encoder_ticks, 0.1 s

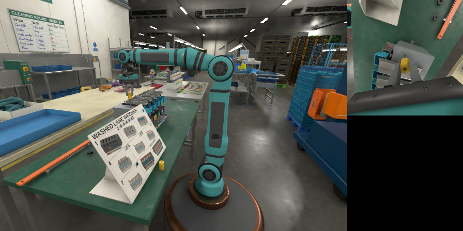R joints -56 -4 94 0 90 55, 371 460 291, 0 0 -100, -3 100 0, 23. Base. Camera -708 437 531, 91 -23 -34, -24 -97 2
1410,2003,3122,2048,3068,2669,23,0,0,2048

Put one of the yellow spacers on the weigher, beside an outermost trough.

1410,2003,3130,2048,3060,2669,13,0,0,2048
